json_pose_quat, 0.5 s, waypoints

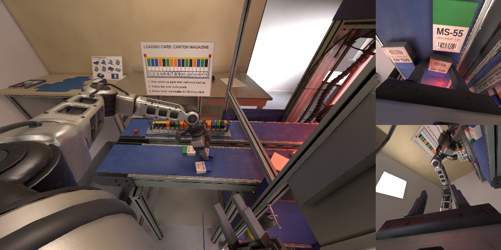R 252 43 1055, 47 84 26, -24 40 -88, 57. L 469 205 916, 16 -34 -93, 91 41 0, 57. Base. Head 36 38. Camera 110 51 1373, 64 46 -61, 59 -81 0
{"right": {"position": [0.252, 0.043, 1.055], "rotation": [0.792, -0.545, 0.273, -0.035], "gripper": 0.057}, "left": {"position": [0.469, 0.205, 0.916], "rotation": [0.161, 0.532, 0.825, -0.103], "gripper": 0.057}, "base": [0.000, 0.000, 0.000], "head": [0.628, 0.662]}

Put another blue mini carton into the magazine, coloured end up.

{"right": {"position": [0.253, 0.043, 1.055], "rotation": [0.790, -0.549, 0.269, -0.037]}, "left": {"position": [0.469, 0.205, 0.930], "rotation": [0.162, 0.534, 0.823, -0.105], "gripper": 0.034}, "base": [-0.001, 0.000, 0.000], "head": [0.626, 0.662]}
